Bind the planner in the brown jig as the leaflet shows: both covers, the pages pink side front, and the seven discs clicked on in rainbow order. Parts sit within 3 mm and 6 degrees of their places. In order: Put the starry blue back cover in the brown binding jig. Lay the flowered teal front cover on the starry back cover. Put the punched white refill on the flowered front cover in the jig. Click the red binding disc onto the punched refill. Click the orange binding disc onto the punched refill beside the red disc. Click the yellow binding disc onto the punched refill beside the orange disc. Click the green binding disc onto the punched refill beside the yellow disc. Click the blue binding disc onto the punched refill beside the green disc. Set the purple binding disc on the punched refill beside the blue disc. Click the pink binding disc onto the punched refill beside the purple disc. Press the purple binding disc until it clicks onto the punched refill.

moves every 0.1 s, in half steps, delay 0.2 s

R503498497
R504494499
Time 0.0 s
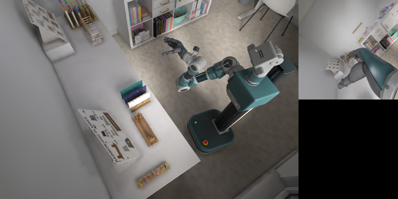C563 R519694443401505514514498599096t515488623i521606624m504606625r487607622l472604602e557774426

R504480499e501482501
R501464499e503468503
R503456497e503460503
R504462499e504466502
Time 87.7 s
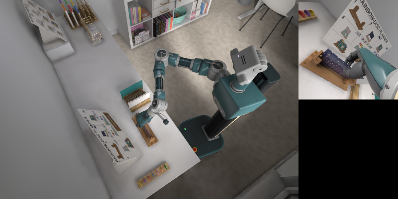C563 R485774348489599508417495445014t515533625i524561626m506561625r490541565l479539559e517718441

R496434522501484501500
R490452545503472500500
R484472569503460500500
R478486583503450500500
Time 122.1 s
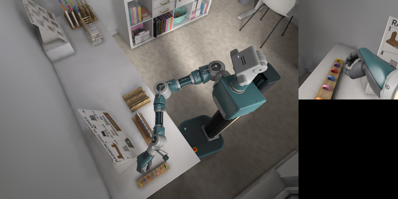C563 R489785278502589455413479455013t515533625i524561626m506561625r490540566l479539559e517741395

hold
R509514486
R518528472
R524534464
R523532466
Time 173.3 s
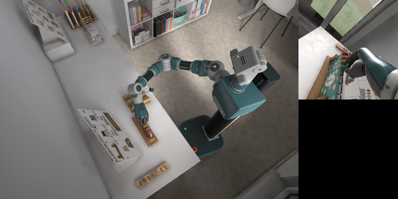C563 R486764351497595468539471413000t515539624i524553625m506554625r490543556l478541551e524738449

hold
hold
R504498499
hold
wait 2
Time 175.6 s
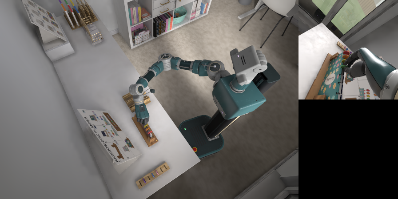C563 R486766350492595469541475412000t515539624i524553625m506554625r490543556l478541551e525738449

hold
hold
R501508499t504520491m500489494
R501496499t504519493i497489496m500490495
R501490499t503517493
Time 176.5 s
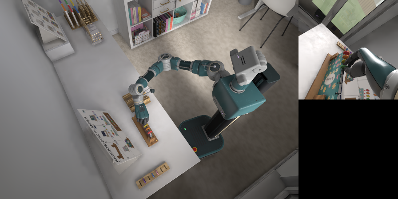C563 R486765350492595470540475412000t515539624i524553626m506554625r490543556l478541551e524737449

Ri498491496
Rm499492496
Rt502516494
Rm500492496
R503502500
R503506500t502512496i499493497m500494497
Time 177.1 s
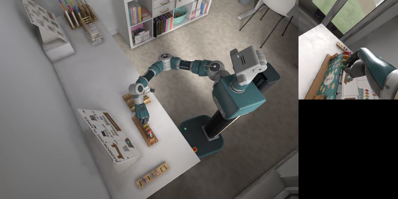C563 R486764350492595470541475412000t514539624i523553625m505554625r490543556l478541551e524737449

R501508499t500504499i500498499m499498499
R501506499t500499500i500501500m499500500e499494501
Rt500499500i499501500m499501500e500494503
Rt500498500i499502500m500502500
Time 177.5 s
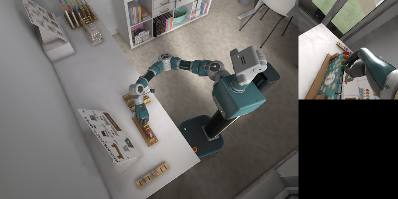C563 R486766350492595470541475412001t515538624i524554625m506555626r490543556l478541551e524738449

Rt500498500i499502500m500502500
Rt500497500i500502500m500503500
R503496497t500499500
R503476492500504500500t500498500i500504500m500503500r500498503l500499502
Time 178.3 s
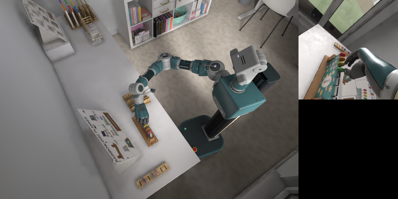C563 R486760348493595470535474410012t514533624i523560626m505560626r490540560l479540555e523735449

R495502406492550477500r500500502l500500502
R500506405491550478500r500500502e482496457
R503514405492552480500r500500502l500500502
R507524407494552479500r500500502
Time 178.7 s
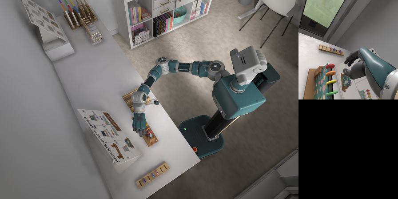C563 R484760329498595467498467406013t515533624i523561626m506561626r490540564l478539558e520736440

R514532409492552477500
R522542409491552478500
R528550409492550480500
R534558409492550480500
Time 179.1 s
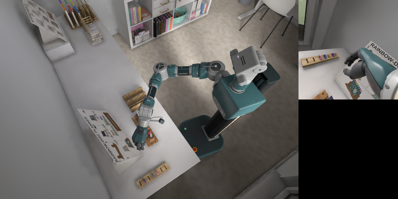C563 R486766309502593463458467415013t515533624i523561626m506561626r490540566l478539559e516736428

R536564412491552478500
R536566418492550480500
R533562426494544481500
R523558449496532487500
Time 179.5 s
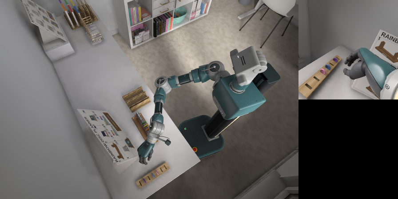C563 R493778290503590457426473438013t515533624i523561626m506561626r490540566l478539559e520750410

R514552474497518494500
R506532492
R503514497500502500500
hold
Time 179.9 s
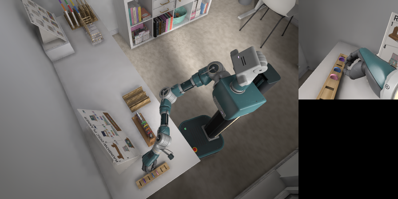C563 R497790280502589454413479455013t515533624i523561626m506561626r490540566l478539559e528761396

hold
hold
R512504481
R523510466
R521520470
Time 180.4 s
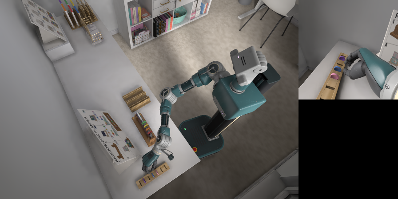C563 R497791280502589454413479455013t515533624i523561626m506561626r490540566l478539559e528762396

R509528486t500502500i500496499m500496499e508504488
R503522497t500504500i500494499m500494499
R501510501t500504500i500495500m500494500
R503504500t500504500i500496500m500495500
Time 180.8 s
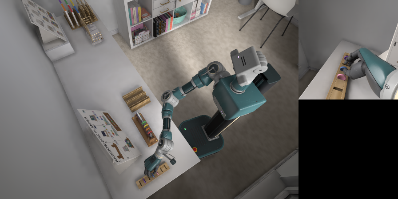C563 R500795275502589455413479455012t515533624i523560625m506560626r490540566l478539559e531764391

Rt500504500i500496500m500495500
Rt499500500i500499500m500499500
Rt500506498i499497499m499497498r500500499
R503498500t501513495i499495497m499494496r500500497l501500497
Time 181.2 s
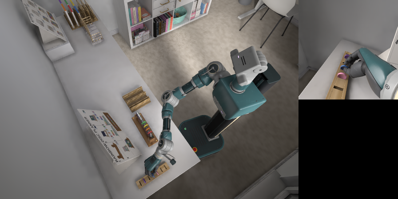C563 R500796275502589454413479455003t515537624i524555625m507554626r490540566l478539559e531764391

R501476501t502517494i498493497m499493496
R500450506501498501500t502516494r500500497
R492442524503486506500i498492497m500493496r500500497l501501498
R485446543502474509500l501501498
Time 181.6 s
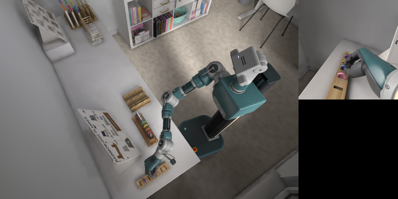C563 R500794275502589454413479455000t515538624i523554625m506553625r490540564l479539557e531763391

R476448563504466513500t501515494r500500497l500500498e454450577
R474448573505460514500l500500498
R473448577505456514500r500501497l500500498
R473448577505454514500
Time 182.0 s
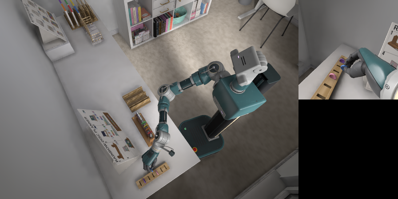C563 R496783283503590457423475441000t515538624i523554625m507553625r490540560l479540555e523756401

R471446581506452516500m499493497r500501498l500501498
R470444585506450516500
R471444587505448517500
R474446587505448517500r500501499l500501499
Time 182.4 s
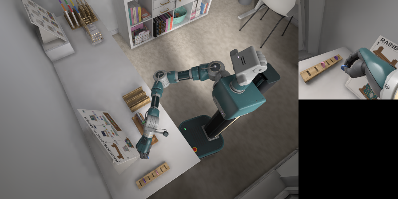C563 R490772301506592462450470419000t515538624i523554625m507553625r490541558l479540552e516741420

R480454584505450517500
R485462579504452516500
R490470575505456514500r499502499
R493478572505460512500
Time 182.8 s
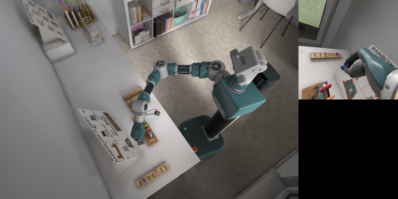C563 R484761320506594467487468406000t515538624i523554625m506553625r490541556l478542551e516733432

R497486568505462512500
R503492565505464512500
R506498571507462513500
R508502574505460514500e505492520
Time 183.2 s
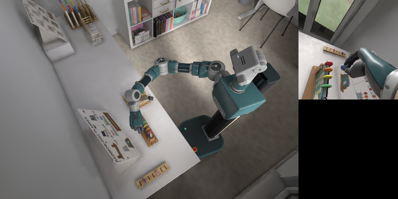C563 R482755335505596471519471406000t515538624i523554625m506553625r490543555l478542551e517732437

R508508568505462512500e508490523
R509514554504470510500
R506524530504482504500
R502532511
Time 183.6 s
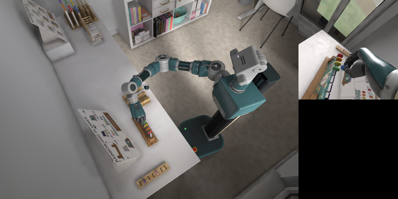C563 R483756351503597475547477415000t515538624i523554625m506553625r490543555l478542551e519731442

R501524501
R503510500
hold
hold
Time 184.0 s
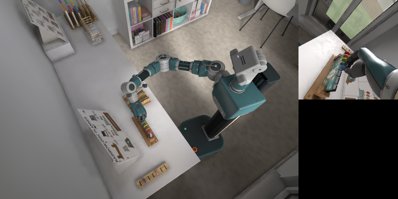C563 R483761355503597477554479418000t515538624i523554625m506553625r490543555l478542551e520732443

hold
R500506500490500495500
R499510501482502489500
R500514503486502491500
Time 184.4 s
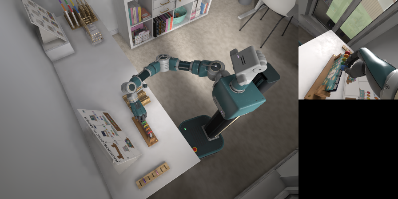C563 R483761355503597476554478418000t515538624i523554625m506553625r490543555l478542551e520732443

R501512501
R503510497
R503506497
hold
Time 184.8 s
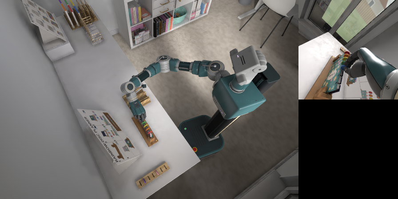C563 R483764356507594468551469420000t515538624i523554625m507553625r490543555l478542551e521736444

hold
hold
R503504500499500501500t501520492i498490496m499490495
R503510500t501521491i498489496m499489495
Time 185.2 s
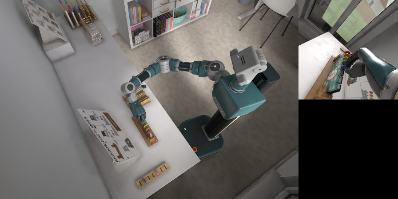C563 R483765356507595468551469420000t515538624i523554625m507553625r490543555l478542551e522737444

R503512500t502522491
R501514501
R501518501
R504520502
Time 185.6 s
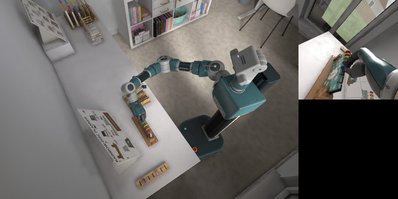C563 R483766356507594467552469420000t515539624i523554625m507553625r490543555l478542551e522737444

Ri498489495m498488493
hold
hold
hold
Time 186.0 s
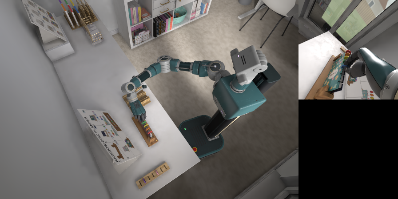C563 R483767356506594467552468420000t514540623i523554625m507554626r490543555l478542551e522738445

R504506496t503518493i498490496m499489494
R503498494t503517493i498491496
R503492494t503516494m499490495
R503488497i498492497
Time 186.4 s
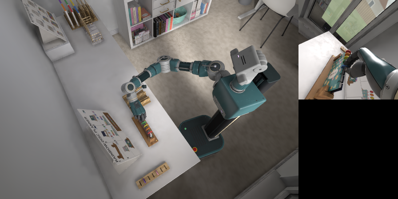C563 R483766356507594467551469420000t515540623i524554625m506554625r490543555l478542551e522738444

R504488499t502515494
R504492499
hold
Rt502515495
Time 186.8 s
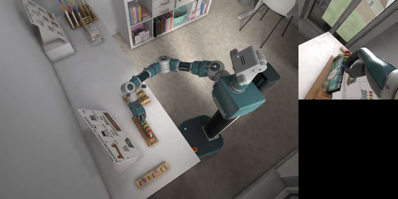C563 R483765356507594468551469420000t515539623i524554625m506554625r490543555l478542551e522737444

Rt502514495
Rm499491496
hold
R503492500
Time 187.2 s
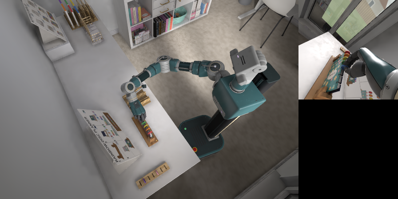C563 R483765356507594468551469420000t515539624i524554625m506554625r490543555l478542551e522737444

R503486500
R501486499
hold
R504498499
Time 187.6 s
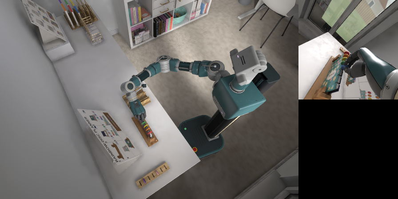C563 R483763356507594467552469420000t515539624i524554625m506553626r490543555l478542551e522736444

hold
hold
hold
R502502496513504502500
R502504493522506504500e489474491
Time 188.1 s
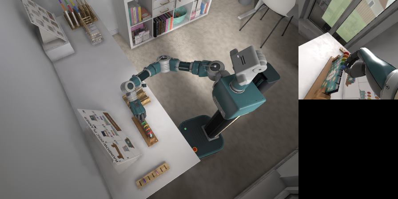C563 R483762356507594467552469420000t515539624i524554625m506553626r490543555l478542551e522736444

R503506492517504504500
R504510496
R503510500
R503506500
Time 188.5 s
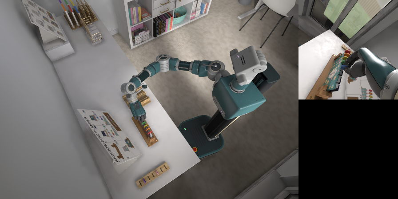C563 R483764355505597478550478416000t515539624i524554625m506553626r490543555l478542551e520733443

R501502499
hold
hold
hold
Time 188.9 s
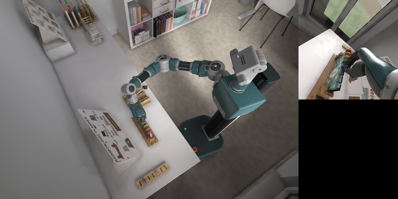C563 R483765355505597478550478416000t515539624i524554625m506553626r490543555l478542551e520733443

R504504499499500501500t504519492i497489495m500488493
R504510499t504521492
R504512502500500503500t504521491
R504514502i498489495
R504518502500500500500
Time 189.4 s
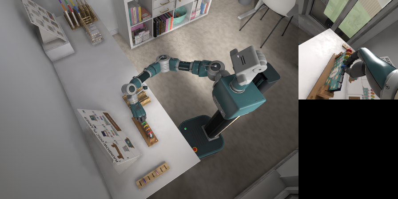C563 R483766355504597477550478416000t516539624i523553625m509553625r490543555l478542551e521734443

R503520500
R503520500
hold
hold
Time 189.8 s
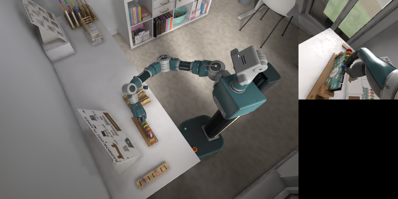C563 R483767356503597476550478416000t516539623i524553625m509553624r490543555l478542551e521735444

R503506497
R503496494504500499500
R506496492511496506500
R509496489518490511500
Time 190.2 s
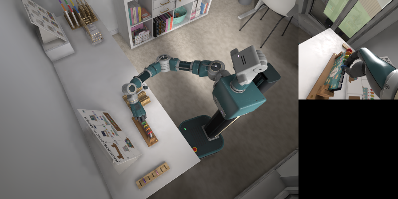C563 R483766356503597477550478416000t516538624i524553625m509553625r490543555l478542551e521735444

R509498492514492509500
R506504497
R504510499
R504516499
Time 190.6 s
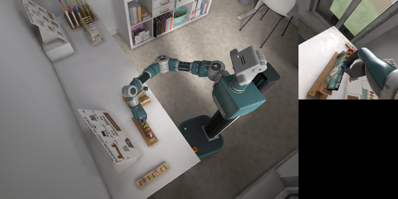C563 R483766355499599486555489417000t516538624i524553624m509552625r490543555l478542551e519732441

R504520499
R504522502
R503522500
Rt502523490i497490496m497490495
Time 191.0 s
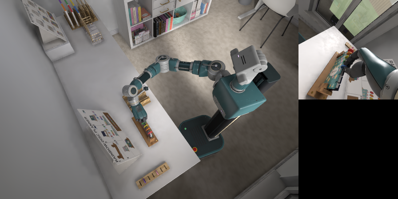C563 R483766355498599484555487417000t516538624i524553624m509552624r490543555l478542551e519732441

R504522499
hold
R504520499t502522491i498490496m497491495
R503510497t502520492i499491496m498492496
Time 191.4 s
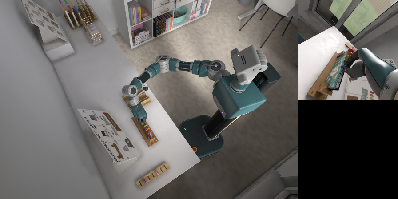C563 R483766355499599484554487417000t515538624i523553625m508552624r490543555l478542551e519733441

R503498497t502519493i499492497
R503490497t502518493
R503486497m498492496
R504488499t502517494
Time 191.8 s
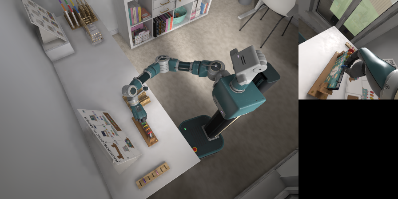C563 R483766355499599485555488417000t515538624i523554625m507552625r490543555l478542551e519732441

Rt502516494
R503498500
Ri498492497
hold
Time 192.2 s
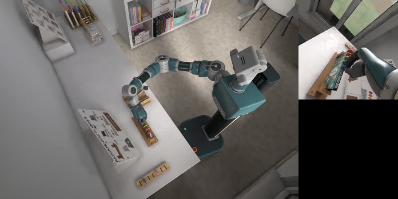C563 R483764354499599485555488417000t515538624i523554625m505553625r490543555l478542551e519732441

hold
R501504499
R501508499t501512496i499494497m500494496
R503508500t500504499i500498499m500498499
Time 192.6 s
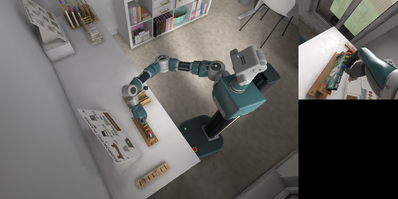C563 R483764355499599485555488417000t515538624i523554625m505553625r490543555l478542551e519732441

R504504499t500499500i500501500m500501500
Rt500499500i500501500m500501500
R501500499t500499500i500502500m500502500
R501500499t500498500i500503500m500502500
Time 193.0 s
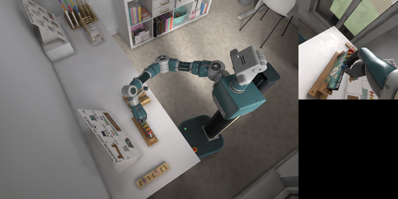C563 R483766355499599486555488417003t515537624i523555625m506554625r490543555l478542551e519732441

Rt500498500m500503500
hold
R503496500494500497500t501500499m499503500
R501492504485500495500t501500500m500503501r500499502l500499502
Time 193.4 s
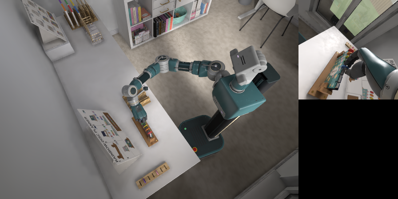C563 R483766355499599485555488417007t514535624i523558625m506556625r490543555l478542551e519732441

R500494506485500495500t500504500i501496500m501497500r501497511l501497509
R501500504492500497500t500503501m501496500
R504504499t500504500i500495500m501495500
Rt500504500i500495500m500496500
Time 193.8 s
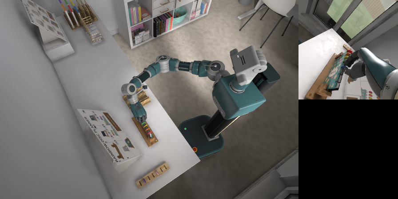C563 R483765355502597477554480418005t515536624i524556625m506556625r490540563l478539556e520734443

Rt500504499i499498499m500499499
Rt501510496i499496497m499497497r499500497l500501498
Rt502517494i498494497m499494496l501500497
R501494499t502516494i498493497m499493496r500500497l501500497
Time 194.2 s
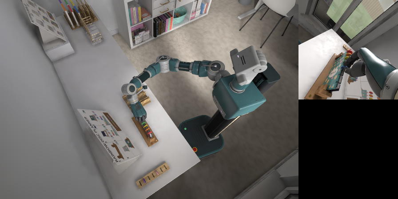C563 R483765355502597477554479418001t515538625i524554626m506554625r490540566l479539559e520735443

R501486499i498492497m500492496r500500497l501500498e499490501
R501482499r500500497l500500498e498484504
R504482499r500500497l500500498e499490501
R504486499r500500497l500500498
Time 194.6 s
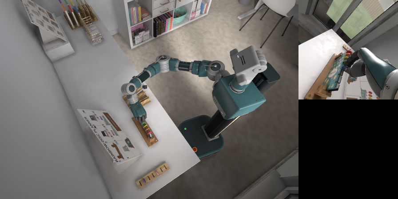C563 R483764355502597477554479418000t515540624i523553625m506554625r490540562l479539556e520734443

R503492497
R501496499r500501497l500501498
hold
R503498500
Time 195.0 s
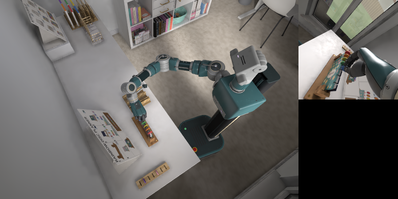C563 R483762355502597477554479418000t515540624i523553625m507554625r490540559l479540553e520732443

Rr500501499l500501499
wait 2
R500500497502492490500r499502499l500501499
R499502499505482479500
R497504497507478475500
